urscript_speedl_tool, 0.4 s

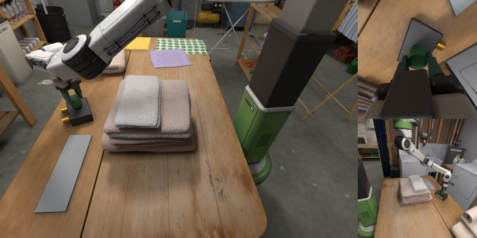R -466 590 724, 0 100 0, -44 0 -90, 49. Base. Camera 693, 4 69 72, 100 -5 0

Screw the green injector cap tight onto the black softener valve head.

speedl(in_tool([0.000, 0.000, -0.002, 0.00, 0.00, 0.01]), a=5)
rq_move(52)
set_base([0.000, 0.000, 0.000])
